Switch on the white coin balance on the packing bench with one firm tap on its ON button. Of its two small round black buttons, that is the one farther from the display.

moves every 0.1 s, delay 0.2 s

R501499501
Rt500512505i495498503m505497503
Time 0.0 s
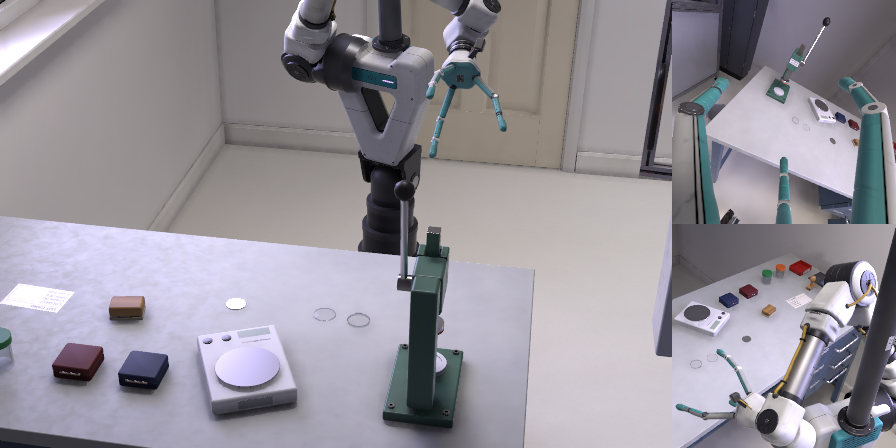C530 R563729741487535407401504515175t500404700i583548700m417548700e501654793

Rt500556515i474488510m524486510
Rt500602510i443472515m552469515
Rt500632485i432467511m565461511
Rt500616462i439470503m559465503
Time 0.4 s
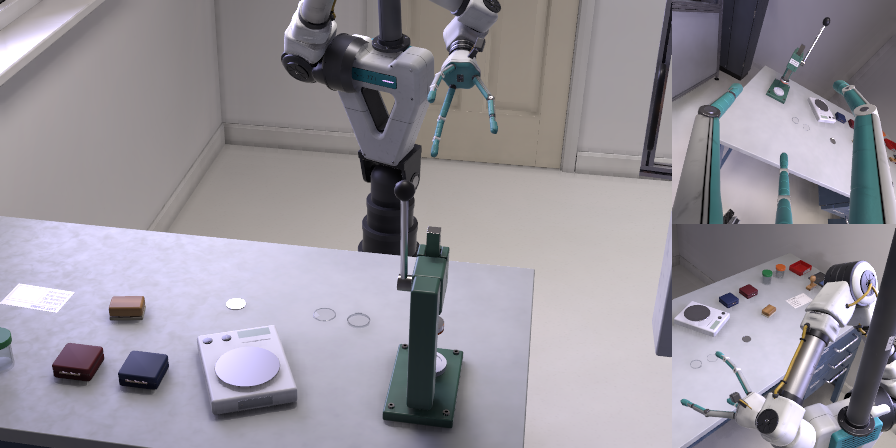C530 R563729742487535407401504515074t500483715i546530713m451528713e501654793

Rt500568466i466483498m534480499
Rt500524484i491496499m509495499
Ri502501500
Rt500482511i502498489m499502489
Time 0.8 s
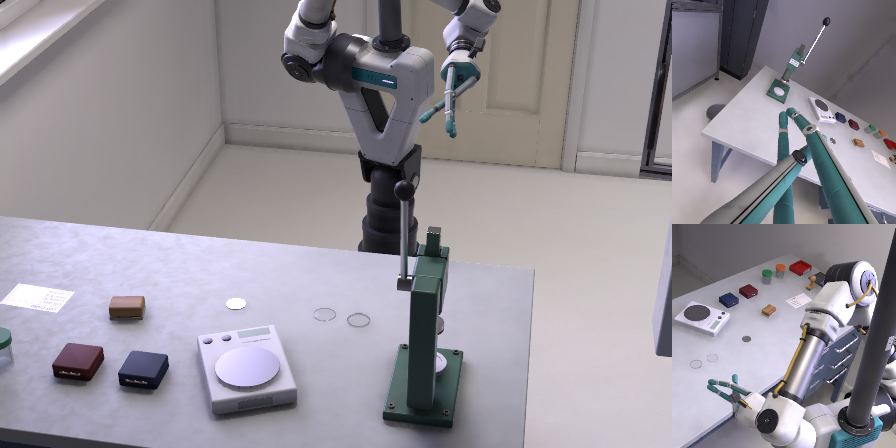C530 R563729742487535407401504515048t500573678i503510713m493502714e501654793

Rt500454521i503496465m499501465
Rt500438519i509499441m495504441
Rt500452510i510501449m493507449
Rt500475502
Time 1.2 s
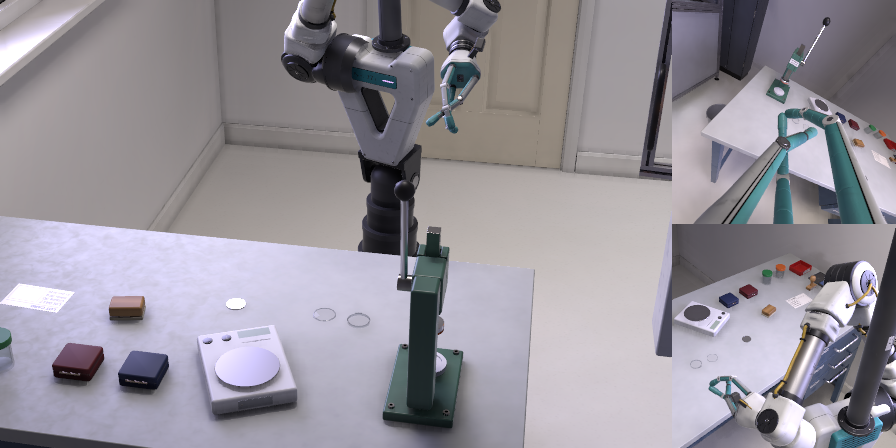C530 R563729742487535407401504515019t500528695i510504670m491501669e501654793

Rt500492499i504503491m496505491
Rt500492500i502501494m497502494
Ri501501495
R497501497
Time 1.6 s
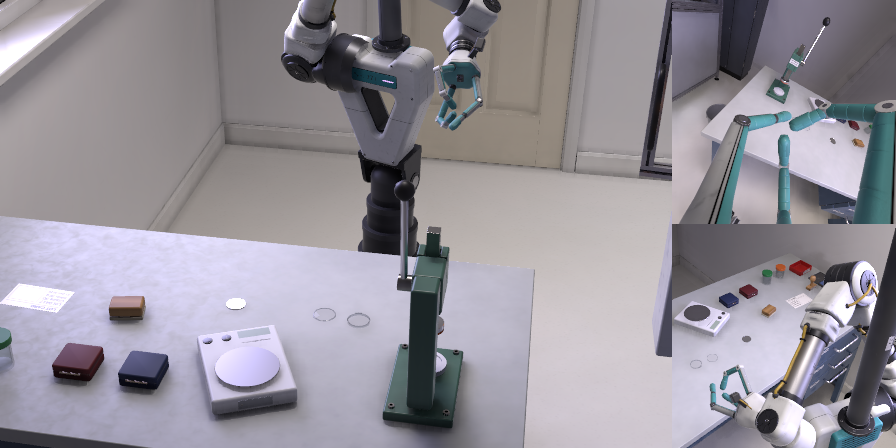C530 R563729742487535407401504515013t500507698i514508650m487508650e501654793

R491504491502500501500
R480508480503501501500
R468511469505501502500
R457514460506502502500
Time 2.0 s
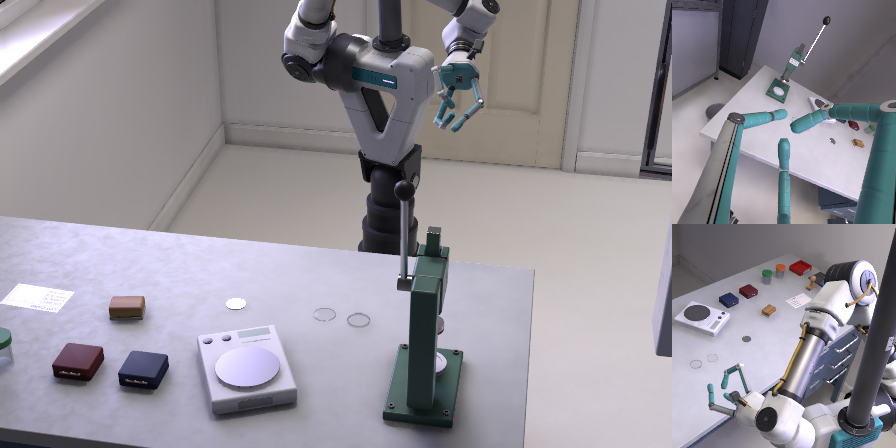C530 R561730739487536408401503515009t500500700i514508646m486508646e498654791

R450515455508501503500
R445514453508501503500
R443513453508500503500
R441513454507500502500
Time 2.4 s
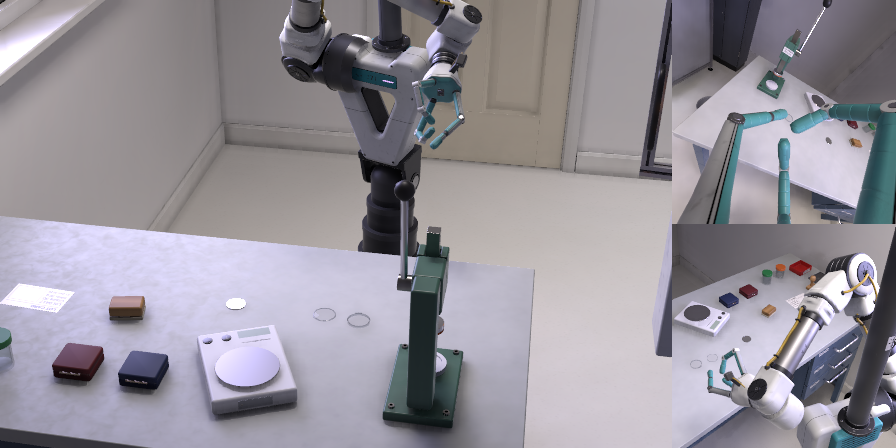C530 R545736724484543411401499517009t500500700i514508646m486508646e483657786

R440512455507499502500e436517498
R439512455507499502500e437517502
R439511456507499502500e439518505
R438511457507499502500e441521506
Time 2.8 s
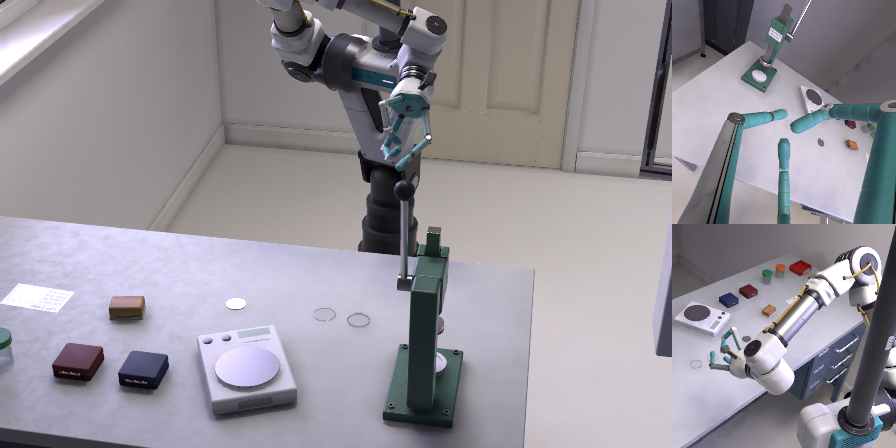C530 R527740709484549414401495516009t500500700i514508646m486508646e464662784

R438512457506498502500e443524507
R438513457506498502500e446525508
R438514458506498502500e450525509
R438514458506498502500e454526509
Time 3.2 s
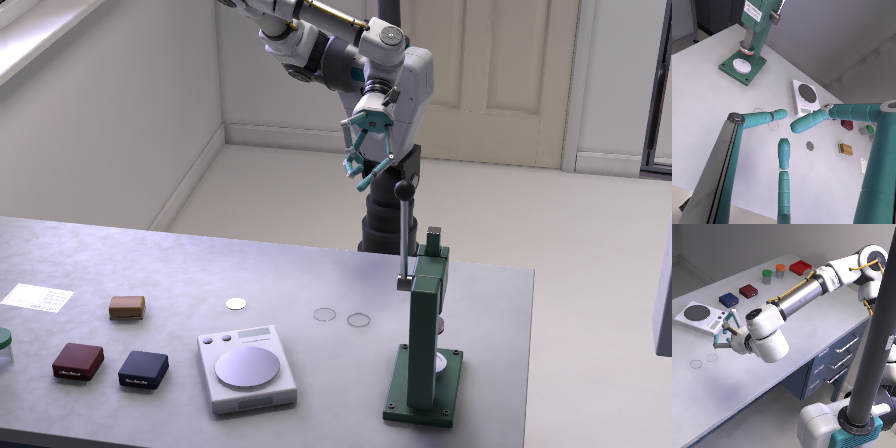C530 R510744697484554417401492514009t500500700i514508646m486508646e446668785

R438516459505498502500e458527508
R438518460505497502500e461529507
R438520460505497502500e465530505
R439523461505497501500e469531503
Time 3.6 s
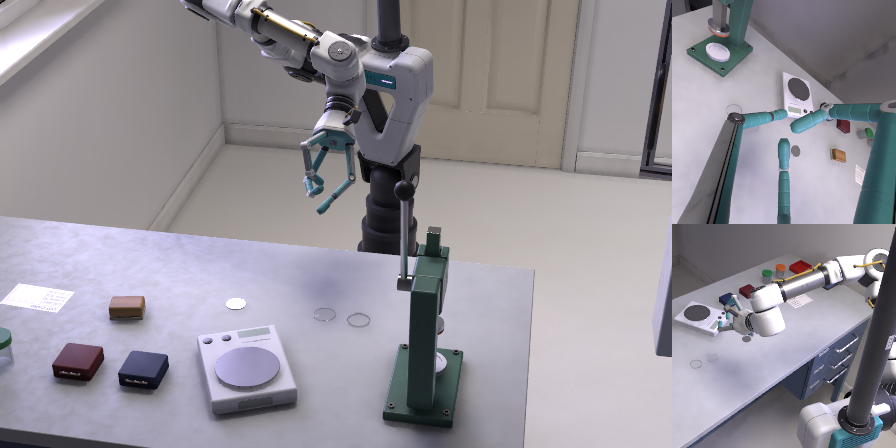C530 R491749683485559421401490511009t500500700i514508646m486508646e433676787

R439526461505498501500
R441530462505498501500
R443533463505498502500
R445537464504498502500
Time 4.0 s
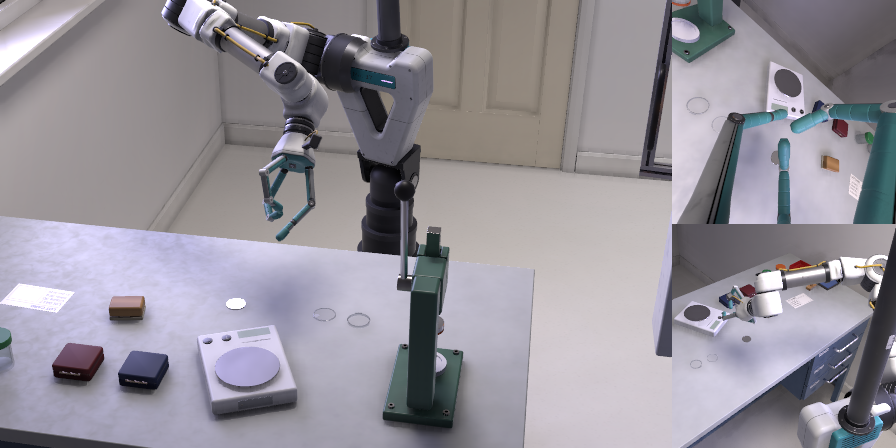C530 R471759669486564424401487508009t500500700i514508646m486508646e424685787

R448541466504498502500
R453542469503498501500e490536489
R460541474
R470534480501499501500
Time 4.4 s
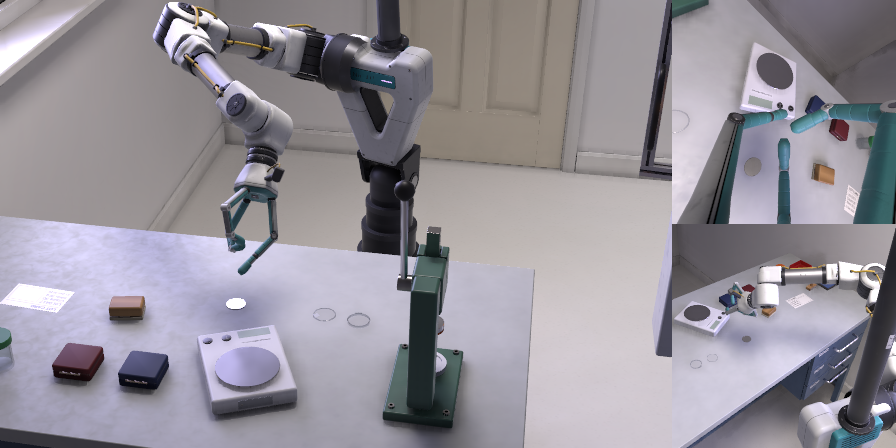C530 R455772658486567427401485505009t500500700i514508646m486508646e420697784

R479526485
R488517490
R494510494500500500500
R498505498
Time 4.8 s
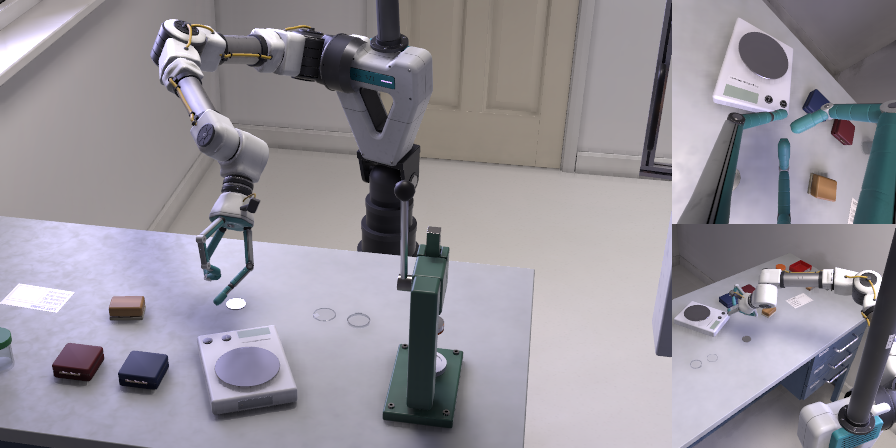C530 R448780653486568428401485504009t500500700i514508646m486508646e419704782

hold
R500500500
hold
hold
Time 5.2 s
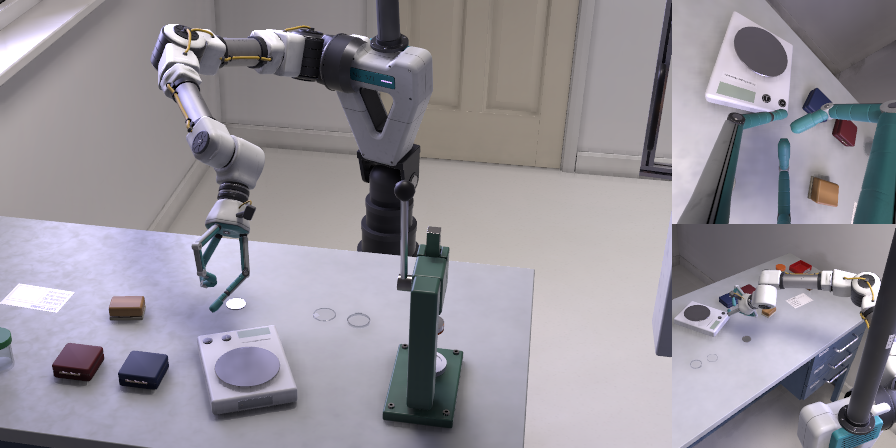C530 R447781652487568428401485504009t500500700i514508646m486508646e419705781

hold
hold
hold
R503498501
hold
hold
R503498501
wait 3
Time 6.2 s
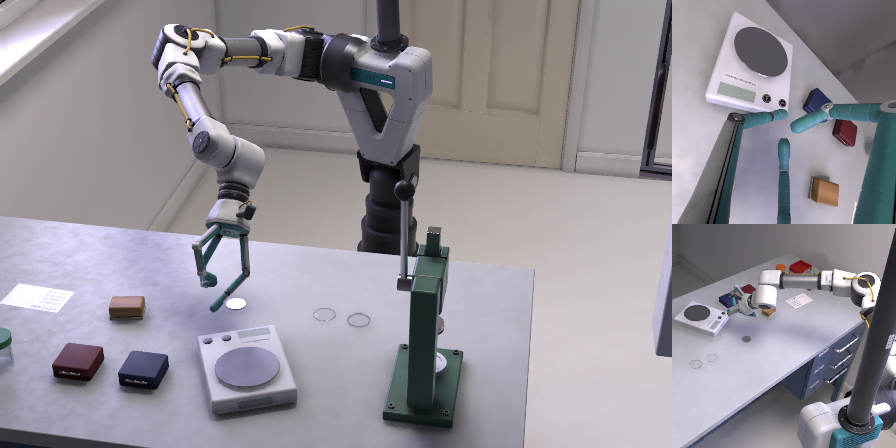C530 R447781653487568428401485504009t500500700i514508646m486508646e419705781

R500501494
R498505486
R496509478
R496513474
R496515476
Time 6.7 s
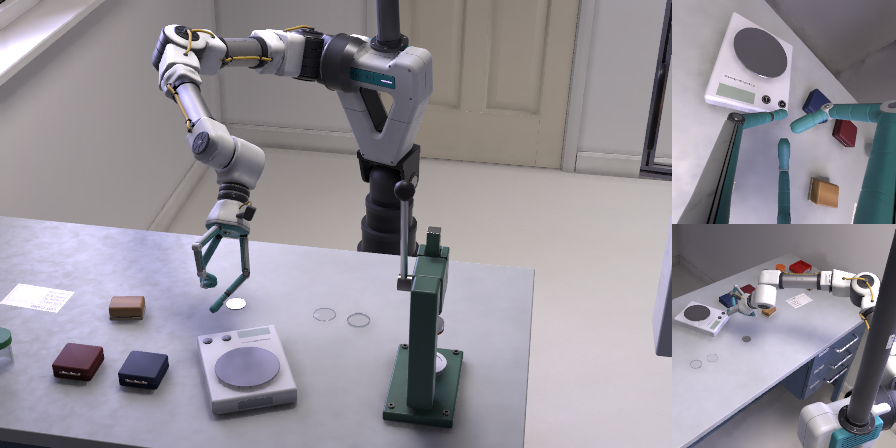C530 R447782649487568428401485504009t500500700i514508646m486508646e420707779

R497517481
R498516488
R500515494
R500512498
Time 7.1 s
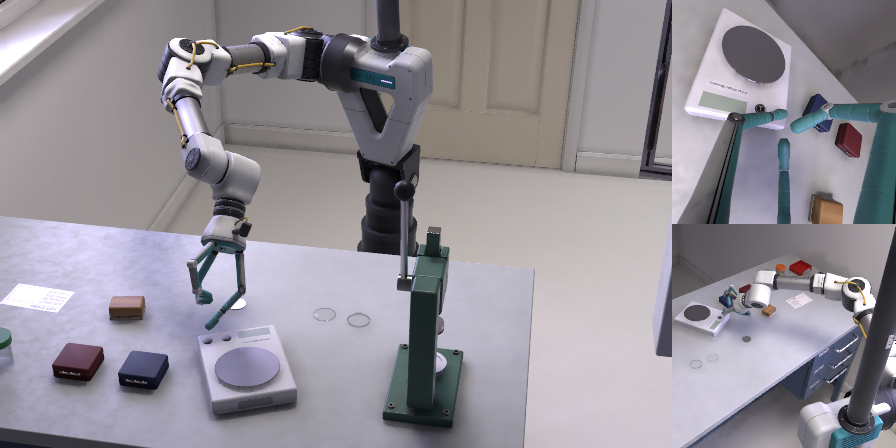C530 R446788643487568428401485504009t500500700i514508646m486508646e423713775

R502510500
R502507501
R501504501
R501499501
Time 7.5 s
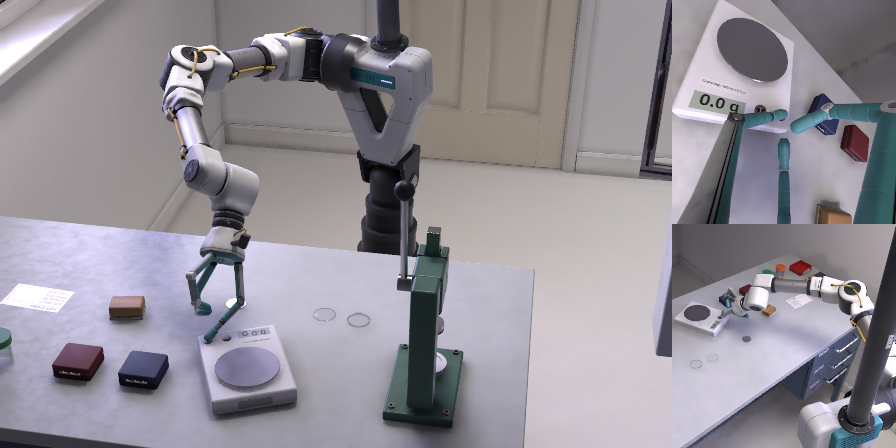C530 R446790642487568427401485504009t500501699i514508646m486508646e424714774

R501492501
R501484501
R501478501t500499501
R501480501
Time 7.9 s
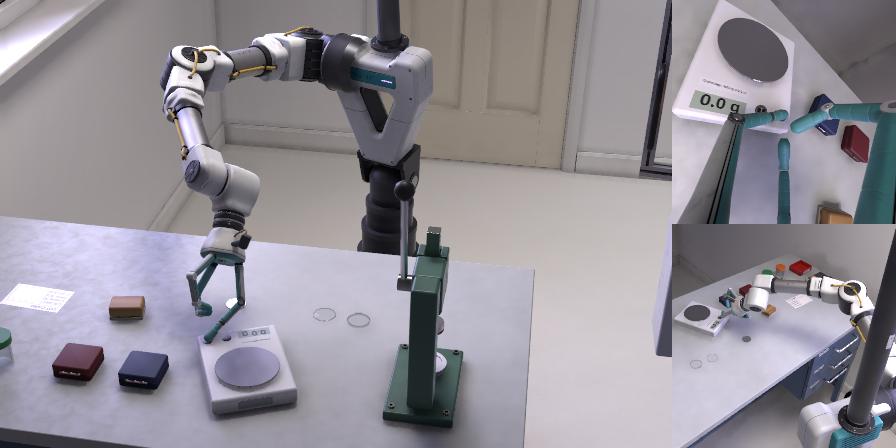C530 R445790642487568428401485504009t500500699i514508646m486508646e424714774

hold
hold
hold
hold
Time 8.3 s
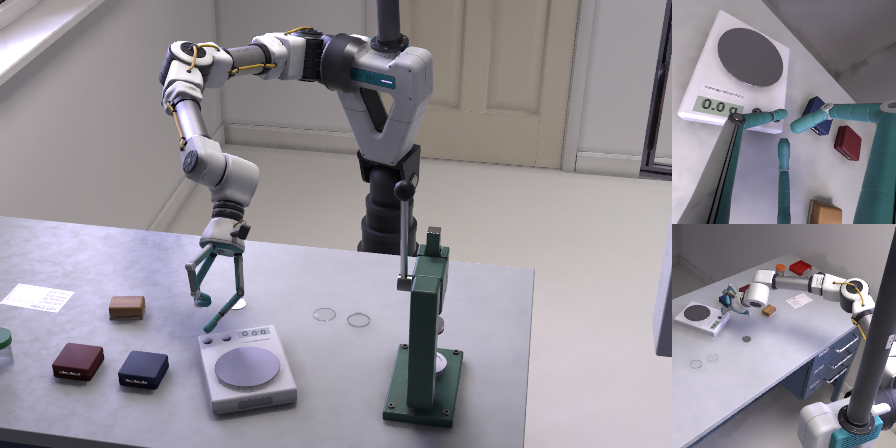C530 R445785642487568428401485504009t500499700i514508646m486508646e423712775

hold
R503489507
R505479516
R509469533e488472521
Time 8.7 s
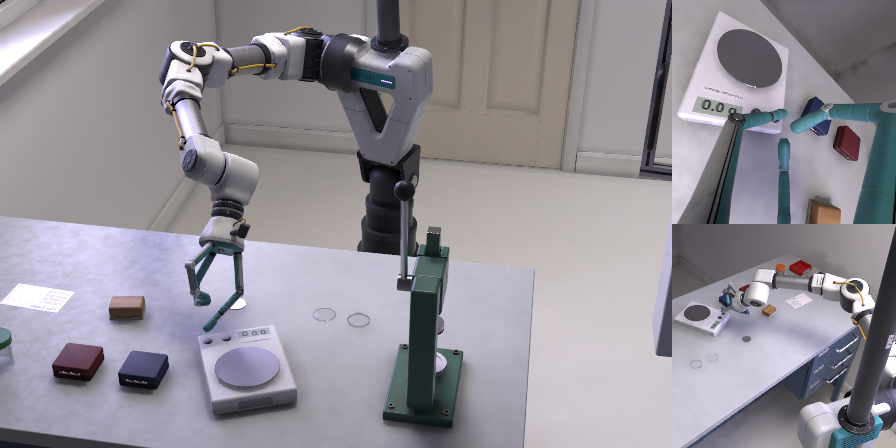C530 R445784643487568428401485504009t500499700i514508646m486508646e423712775

R512466549
R515468561
R516473567
R515479562
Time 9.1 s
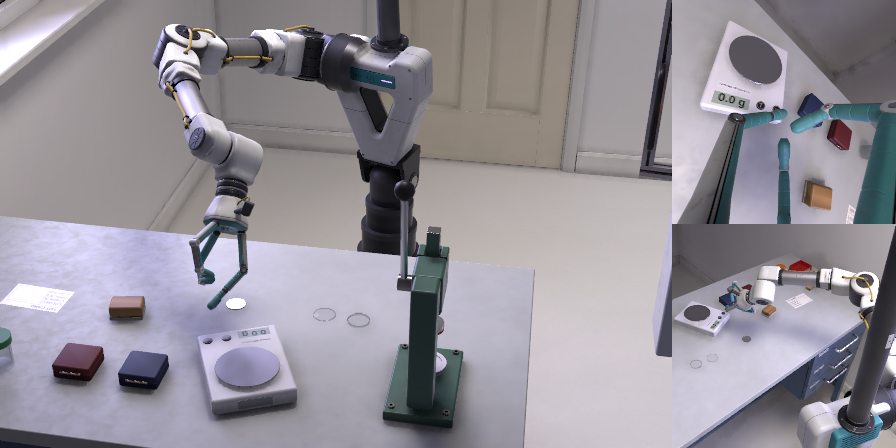C530 R448774657487567427401485504009t500499700i514508646m486508646e418701784

R513485551
R509490533
R506495517
hold
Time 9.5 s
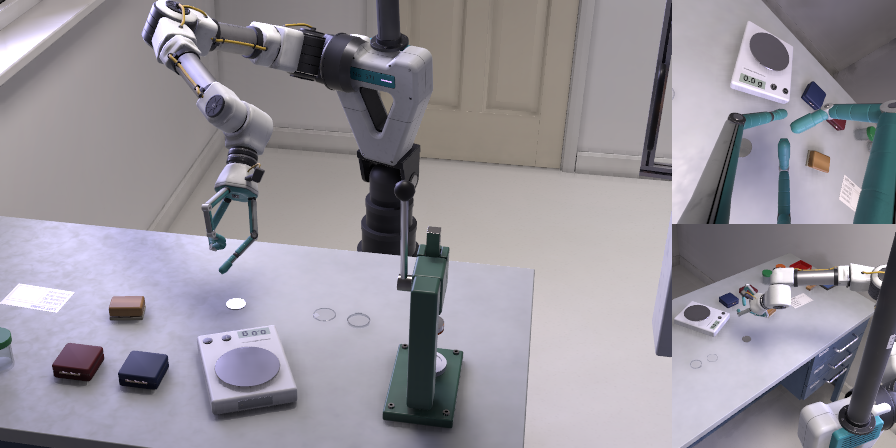C530 R451769671487567427401485504009t500499700i514508646m486508646e412694795

hold
hold
hold
hold
